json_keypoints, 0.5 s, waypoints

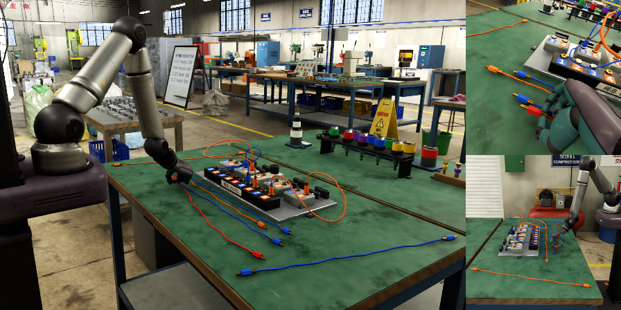R 474 226 17, 0 40 -91, 100 0 1, 0, tips 17 35 106, 19 55 108, 6 44 64, -10 42 57, -22 41 52. Base. Camera -91 -1014 510, 53 80 -27, 84 -55 0
{"arm": {"points": [473.7, 177.4, 126.6, 464.3, 225.8, 16.7, 484.3, 225.9, 16.9], "thumb": [17.3, 34.8, 106.4], "index": [18.6, 55.4, 107.9], "middle": [6.1, 44.2, 64.3], "ring": [-10.3, 42.3, 57.2], "little": [-21.7, 41.4, 52.0]}, "base": [0.0, 0.0, 0.000]}

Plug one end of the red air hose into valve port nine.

{"arm": {"points": [482.0, 181.0, 141.8, 469.4, 217.5, 27.8, 489.4, 219.0, 27.8], "thumb": [19.8, 53.4, 94.9], "index": [22.6, 38.8, 96.4], "middle": [6.0, 44.4, 65.0], "ring": [-10.3, 42.3, 58.2], "little": [-21.7, 41.4, 53.1]}, "base": [0.0, -0.1, 0.000]}
